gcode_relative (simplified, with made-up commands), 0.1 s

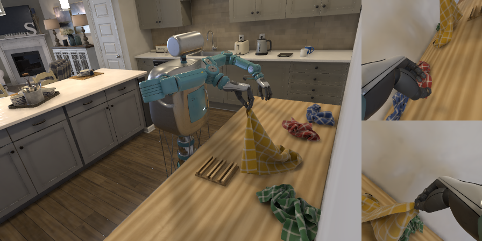R 536 -218 1208, 39 2 -92, 92 3 39, 0, tips 15 40 125, 22 50 126, 5 48 125. L 441 355 1027, 16 -11 -98, -81 56 -19, 28, tips 15 -25 124, 21 -68 125, 4 -68 125. Base. Camera 866 -1141 1616, -56 71 -43, 81 57 -11

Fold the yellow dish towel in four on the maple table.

T1 G91 G1 X0.0 Y5.8 Z15.6 A-0.2 B-1.8 C0.4 S0.0
T2 G91 G1 X0.0 Y0.0 Z0.0 A0.0 B0.0 C0.0 S27.7
